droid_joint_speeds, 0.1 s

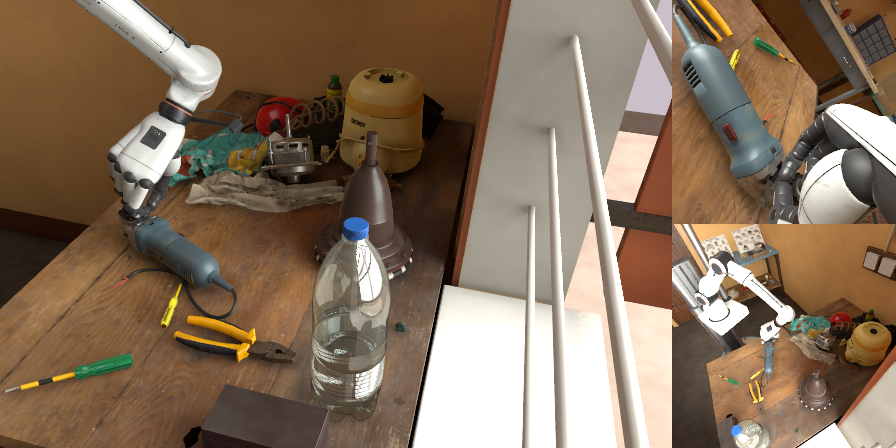R joints -16 45 91 -45 100 108, 510 75 824, -26 14 -96, -52 -86 1, 0, tips 24 55 155, 26 77 157, 9 61 94, -14 58 84, -31 57 76. Torso joints 534. Base. Camera 711 -999 1511, 14 81 -56, 99 -15 3

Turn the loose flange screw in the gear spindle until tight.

[-0.31, -0.22, 0.42, -0.49, -0.58, -0.44, 1.00, -0.001, -0.012, 0.001, 0.001, 0.012, 0.002, 0.000, 0.000, 0.000, 0.000, 0.000, 0.000, 0.000, 0.000, 0.000, -0.001, 0.000, 0.000, 0.00]
